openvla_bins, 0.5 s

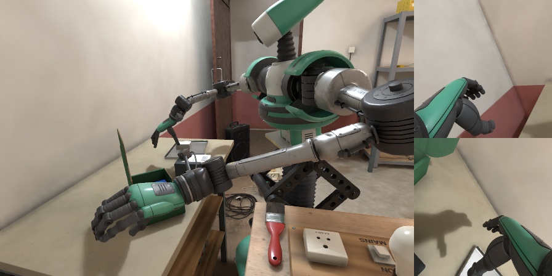R -198 30 1099, 6 88 47, -100 9 -3, 96, tips 15 -9 124, 21 103 125, 4 103 126, -13 104 122, -28 102 104. L -174 173 437, -65 76 10, 60 43 67, 62, tips 15 -8 124, 21 -85 125, 3 -85 125, -12 -86 121, -28 -88 109. Base. Camera 456, -6 -95 -31

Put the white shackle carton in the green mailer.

157 107 212 140 150 137 255 128 128 128 128 128 128 128 128 128 128 128 128 128 128 128 128 128 128 128 128 128 166 128 128 128 128 128 128 128 128 128 128 128 128 128 128 128 128 128 128
